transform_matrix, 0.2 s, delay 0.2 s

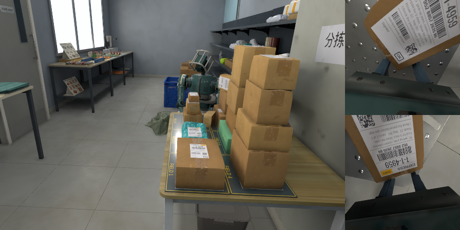R 412 -12 181, 11 -14 -98, 78 -60 17, 44. L 460 138 172, 0 5 -100, -99 -14 -1, 57. Base. Camera 2495 503 1307, -89 -31 -34, -33 94 3
right matrix: 0.613 0.783 0.106 0.412 0.788 -0.598 -0.144 -0.012 -0.050 0.172 -0.984 0.181; gripper: 0.044
left matrix: 0.140 -0.990 0.001 0.460 -0.989 -0.140 0.046 0.138 -0.046 -0.007 -0.999 0.172; gripper: 0.057
base: 0.000 0.000 0.000

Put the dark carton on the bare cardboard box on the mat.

right matrix: 0.616 0.779 0.114 0.419 0.787 -0.602 -0.136 0.001 -0.038 0.173 -0.984 0.182
left matrix: 0.130 -0.992 -0.003 0.455 -0.991 -0.130 0.037 0.119 -0.037 -0.001 -0.999 0.172; gripper: 0.055
